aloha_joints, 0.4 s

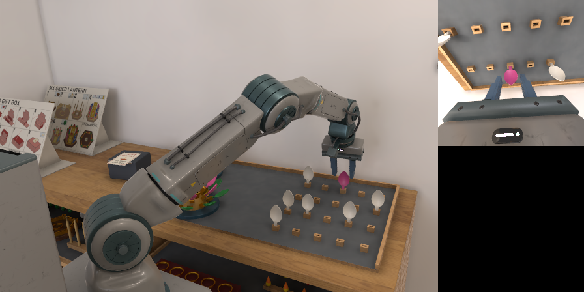R joints 37 55 31 62 -22 51 -13, 742 -248 82, 33 1 -94, -3 100 0, 40. Torso joints 463. Base. Camera -364 -496 568, 80 50 -33, 51 -86 -5
[0.650, 0.961, 0.538, 1.077, -0.384, 0.887, -0.221, 0.36, 0.463, 0.000, 0.000, 0.000]

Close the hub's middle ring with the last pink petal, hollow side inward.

[0.606, 1.016, 0.515, 0.985, -0.395, 0.960, -0.219, 0.36, 0.463, 0.000, 0.000, 0.000]
